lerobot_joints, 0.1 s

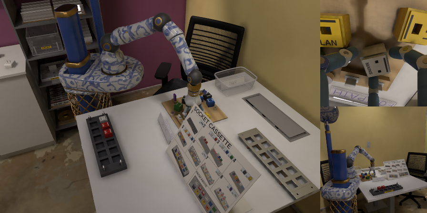R joints 1 60 -31 85 38 45 24, 559 -191 41, 1 0 -100, 34 -94 1, 54, tips 0 -35 147, 31 18 147, -30 17 146. Torso joints 525. Base. Camera 578 -1227 962, -15 75 -64, 98 18 -2
{"j1.pos": 1.1, "j2.pos": 59.8, "j3.pos": -30.6, "j4.pos": 85.0, "j5.pos": 38.1, "j6.pos": 45.4, "j7.pos": 23.9, "grip.pos": 38, "thumb_x.pos": 0.0, "thumb_y.pos": -35.0, "thumb_z.pos": 146.6, "index_x.pos": 30.5, "index_y.pos": 17.9, "index_z.pos": 146.7, "middle_x.pos": -30.2, "middle_y.pos": 17.1, "middle_z.pos": 146.0, "t1.pos": 524.7, "forward.pos": 0.0, "left.pos": 0.0, "turn_left.pos": 0.0}

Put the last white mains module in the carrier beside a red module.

{"j1.pos": 1.1, "j2.pos": 59.8, "j3.pos": -30.6, "j4.pos": 85.0, "j5.pos": 38.1, "j6.pos": 45.3, "j7.pos": 23.9, "grip.pos": 37, "thumb_x.pos": 0.0, "thumb_y.pos": -32.0, "thumb_z.pos": 146.6, "index_x.pos": 28.5, "index_y.pos": 15.9, "index_z.pos": 146.7, "middle_x.pos": -28.8, "middle_y.pos": 16.1, "middle_z.pos": 146.6, "t1.pos": 524.7, "forward.pos": 0.1, "left.pos": 0.0, "turn_left.pos": 0.0}
